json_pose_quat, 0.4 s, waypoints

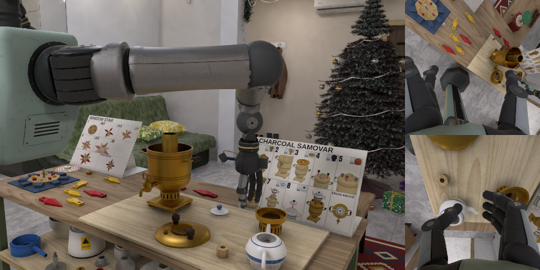R 520 -385 158, -1 -1 -100, 99 12 -1, 39, tips 0 -29 145, 23 28 147, 0 27 147, -23 27 147. L 358 346 530, 43 -6 -90, 52 -80 30, 126, tips 0 76 145, 23 -103 129, 0 -74 147, -23 -103 129. Base. Camera -381 -818 536, 82 54 -19, 55 -83 1
{"right": {"position": [0.520, -0.385, 0.158], "rotation": [0.001, 0.664, 0.748, -0.006], "gripper": 0.039, "thumb": [0.000, -0.029, 0.145], "index": [0.023, 0.028, 0.147], "middle": [0.000, 0.027, 0.147], "ring": [-0.023, 0.027, 0.147]}, "left": {"position": [0.358, 0.346, 0.530], "rotation": [0.099, 0.927, 0.301, 0.199], "gripper": 0.126, "thumb": [0.000, 0.076, 0.145], "index": [0.023, -0.103, 0.129], "middle": [0.000, -0.074, 0.147], "ring": [-0.023, -0.103, 0.129]}, "base": [0.000, 0.000, 0.000]}

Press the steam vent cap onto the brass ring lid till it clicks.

{"right": {"gripper": 0.040, "thumb": [0.000, -0.028, 0.145], "ring": [-0.023, 0.027, 0.146]}, "left": {"position": [0.360, 0.347, 0.531], "rotation": [0.109, 0.927, 0.298, 0.197]}}
